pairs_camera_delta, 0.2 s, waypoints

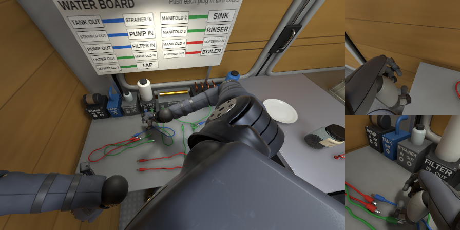R -178 68 733, -44 71 55, -51 -70 50, 14, tips 17 27 107, 17 67 108, 6 43 74, -10 40 66, -22 39 60. L -311 307 445, -38 24 90, 65 -62 44, 14, tips 18 -26 106, 17 -67 107, 6 -44 75, -10 -40 66, -21 -39 60. Base. Head -49 54. Camera 702, 0 -58 -81

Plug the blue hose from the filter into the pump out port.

R: position x=-10 y=+13 z=+8 rotation rx=+0.0 ry=+0.4 rz=-0.3 grip=-3 thumb thumb_x=+0 thumb_y=+2 thumb_z=+0 index index_x=+0 index_y=-2 index_z=-1 middle middle_x=+0 middle_y=+0 middle_z=+0 ring ring_x=+0 ring_y=+0 ring_z=+0 little little_x=+0 little_y=+0 little_z=+0 | L: position x=+0 y=+0 z=+0 thumb thumb_x=+0 thumb_y=+0 thumb_z=+0 index index_x=+0 index_y=+0 index_z=+0 middle middle_x=+0 middle_y=+0 middle_z=+0 ring ring_x=+0 ring_y=+0 ring_z=+0 little little_x=+0 little_y=+0 little_z=+0 | base forward=+0 left=+0 turn_left=+0.0
